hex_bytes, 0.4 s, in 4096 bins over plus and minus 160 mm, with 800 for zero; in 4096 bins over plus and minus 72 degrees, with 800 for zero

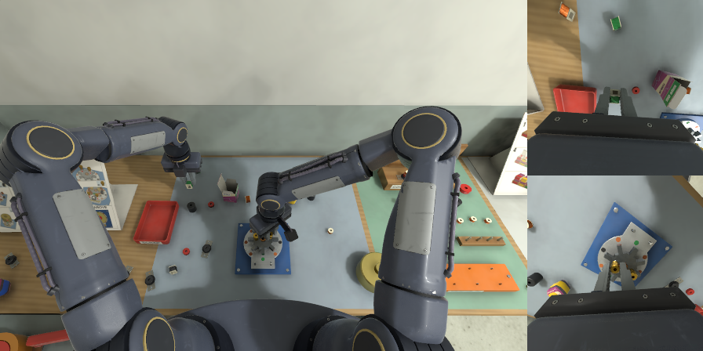R 20 704 327, 1 100 0, -79 0 -61, 17. L -252 690 513, -1 100 -1, 100 1 -1, 18. Base. Head 0 52. Camera 1590, 0 79 61, 100 0 0

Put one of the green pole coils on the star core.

7FE80484D800800800EC6800800800800800800EAA800800800800800
